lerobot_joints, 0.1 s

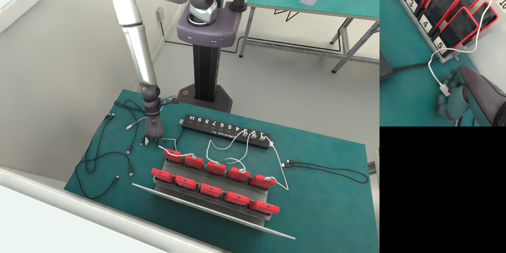R joints 33 66 25 96 -26 -13 -27, 609 -54 -4, 11 -6 -99, 91 40 8, 9, tips 17 30 105, 18 65 108, 6 43 74, -10 40 66, -21 39 59. Torso joints 742. Base. Camera 865 214 754, -42 -18 -89, -29 96 -6
{"j1.pos": 33.3, "j2.pos": 66.3, "j3.pos": 25.4, "j4.pos": 96.3, "j5.pos": -26.5, "j6.pos": -13.1, "j7.pos": -27.0, "grip.pos": 10, "thumb_x.pos": 17.0, "thumb_y.pos": 29.6, "thumb_z.pos": 105.4, "index_x.pos": 17.8, "index_y.pos": 64.7, "index_z.pos": 107.9, "middle_x.pos": 6.4, "middle_y.pos": 43.2, "middle_z.pos": 73.8, "ring_x.pos": -10.0, "ring_y.pos": 40.2, "ring_z.pos": 66.0, "little_x.pos": -21.4, "little_y.pos": 39.1, "little_z.pos": 59.2, "t1.pos": 741.9, "forward.pos": 0.0, "left.pos": 0.0, "turn_left.pos": 0.0}

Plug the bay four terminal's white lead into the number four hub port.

{"j1.pos": 10.8, "j2.pos": 61.3, "j3.pos": 4.8, "j4.pos": 101.1, "j5.pos": -2.8, "j6.pos": -27.3, "j7.pos": -30.2, "grip.pos": 11, "thumb_x.pos": 17.9, "thumb_y.pos": 29.2, "thumb_z.pos": 106.0, "index_x.pos": 18.0, "index_y.pos": 65.1, "index_z.pos": 107.1, "middle_x.pos": 6.4, "middle_y.pos": 43.3, "middle_z.pos": 73.7, "ring_x.pos": -10.1, "ring_y.pos": 40.2, "ring_z.pos": 65.8, "little_x.pos": -20.7, "little_y.pos": 38.4, "little_z.pos": 58.6, "t1.pos": 741.6, "forward.pos": 0.2, "left.pos": -0.1, "turn_left.pos": 0.0}
